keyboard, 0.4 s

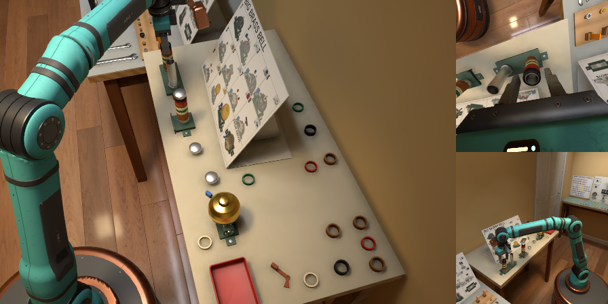R -199 845 1024, 0 100 0, -18 0 98, 50. Camera 959, 0 81 58, 100 0 0

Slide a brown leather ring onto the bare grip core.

> d18 r40 s39 e6
